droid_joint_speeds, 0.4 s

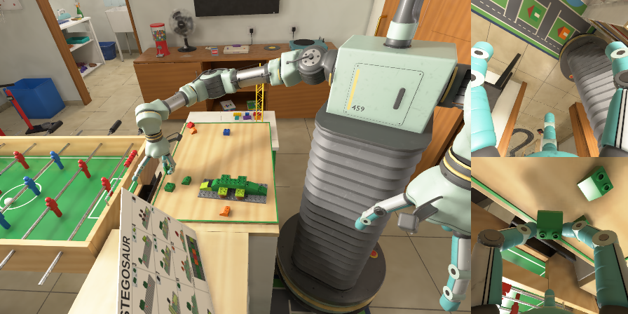R joints 44 71 -45 66 -135 103 99, 410 -634 66, 0 0 -100, 78 62 0, 92, tips 0 -25 147, 21 13 146, -98 57 126. L joints 111 26 -98 81 -110 117 -74, 529 137 340, 0 0 -100, 0 -100 0, 142, tips 0 82 147, 71 -41 147, -71 -41 147. Torso joints 370. Base. Camera 862 31 708, -64 -45 -62, -54 84 -5

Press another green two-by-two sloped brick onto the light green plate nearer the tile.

[-0.04, 0.11, -0.08, 0.33, 0.11, -0.05, -0.61, 0.46, 0.000, 0.000, 0.000, 0.000, 0.000, 0.000, 0.000, 0.000, 0.000, 0.00, 0.00, 0.00, 0.00, 0.00, 0.00, 0.00, 0.00, 0.000, 0.000, 0.000, 0.000, 0.000, 0.000, 0.000, 0.000, 0.000, 0.000, 0.000, 0.000, 0.000]
